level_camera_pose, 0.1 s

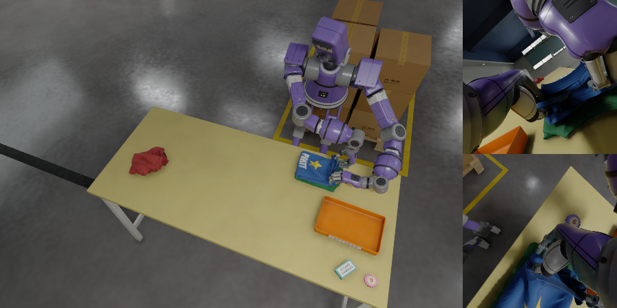R 517 1366 950, -57 79 23, 73 62 -29, 22, tips 15 28 124, 21 66 125, 4 66 125, -13 66 122. L 468 1365 822, -57 79 23, 73 62 -29, 21, tips 15 -29 125, 21 -65 126, 4 -65 125, -12 -65 122. Base. Camera 1432, -4 80 60, 100 5 0
R629841487443579523573562471022t500500500i500500500m500500500r500500500 L617841455443579523573562471021t500500500i500500500m500500500r500500500 B500500500

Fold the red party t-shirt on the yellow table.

R630841487443579523573562471028t500497500i500503500m500503500r500503500 L617841455443579523573562471027t500502500i500497500m500496500r500497500
